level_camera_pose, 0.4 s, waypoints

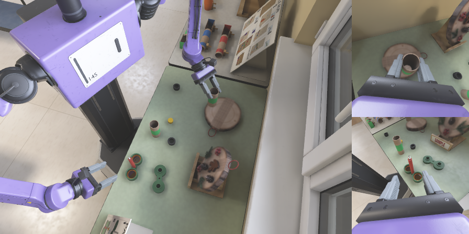R -278 897 267, 60 57 56, 68 0 -73, 62. L 148 895 620, 48 64 -60, -78 0 -62, 40. Base. Camera 1041, -2 87 49, 100 2 0
R431724317560557556568500427062 L537724405548564440422500438040 B500500500

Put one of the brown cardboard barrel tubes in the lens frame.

L526720380529564429407500462038
